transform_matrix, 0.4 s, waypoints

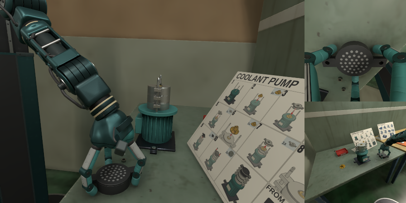R 503 127 17, 0 0 -100, -80 -60 0, 88, tips 0 -54 153, 45 26 152, -45 26 153. Base. Camera 811 -70 287, -67 70 -23, 71 70 5
matrix: 0.601 -0.799 -0.001 0.503 -0.799 -0.601 0.001 0.127 -0.001 0.000 -1.000 0.017; gripper: 0.088; thumb: 0.000 -0.054 0.153; index: 0.045 0.026 0.152; middle: -0.045 0.026 0.153
base: 0.000 0.000 0.000

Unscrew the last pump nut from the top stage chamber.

matrix: 0.601 -0.799 0.000 0.503 -0.799 -0.601 0.001 0.127 -0.001 0.000 -1.000 0.019; gripper: 0.090; thumb: 0.000 -0.053 0.153; index: 0.046 0.026 0.152; middle: -0.046 0.026 0.153
